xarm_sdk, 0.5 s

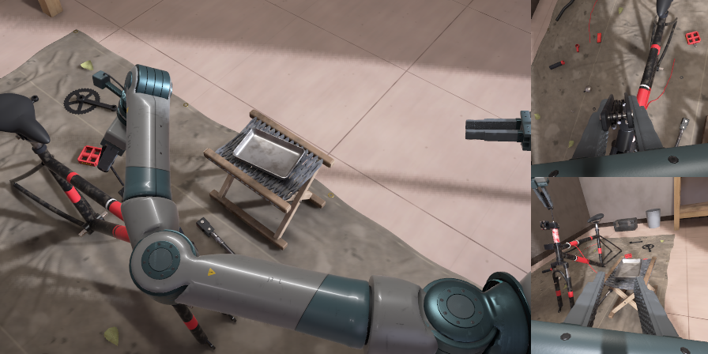R 649 -87 586, 33 91 -26, 85 -41 -33, 45. L 559 796 698, 9 48 -87, 92 -37 -11, 28. Camera -166 537 1596, 58 -7 -81, -11 -99 1
right.set_servo_cartesian([649.3, -87.3, 586.5, -127.8, -65.3, 15.1])
right.set_gripper_position(297)
left.set_servo_cartesian([558.5, 795.9, 698.1, -173.0, -28.8, 64.9])
left.set_gripper_position(188)

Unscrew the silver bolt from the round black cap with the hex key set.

right.set_servo_cartesian([649.3, -87.2, 586.3, -127.9, -65.3, 15.1])
left.set_servo_cartesian([552.9, 804.2, 700.4, -187.6, -28.9, 34.4])
left.set_gripper_position(0)
